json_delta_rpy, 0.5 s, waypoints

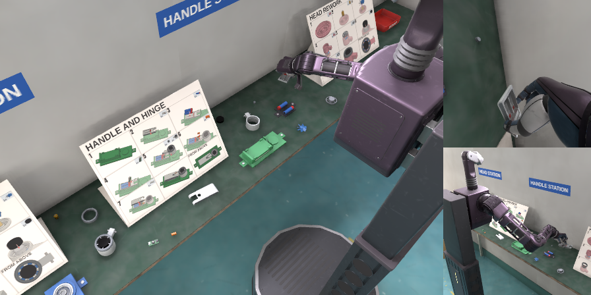R 549 -317 88, 19 -55 -82, 95 32 1, 21, tips 12 15 104, 13 62 105, 5 37 56, -8 34 50, -18 34 45. Base. Camera -123 637 1025, 47 -42 -78, -67 -74 0

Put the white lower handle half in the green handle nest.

{"arm": {"position": {"x": -0.4, "y": 2.6, "z": 19.2}, "rotation": {"roll": -0.1, "pitch": 0.0, "yaw": -1.5}, "grip": 0.08, "thumb": {"thumb_x": -0.1, "thumb_y": 6.5, "thumb_z": -0.9}, "index": {"index_x": 0.6, "index_y": -7.4, "index_z": -0.9}, "middle": {"middle_x": 0.0, "middle_y": 0.8, "middle_z": -0.5}, "ring": {"ring_x": -0.1, "ring_y": 0.1, "ring_z": -0.2}, "little": {"little_x": -0.2, "little_y": 1.0, "little_z": 0.1}}, "base": {"forward": -0.1, "left": 0.1, "turn_left": 0.0}}
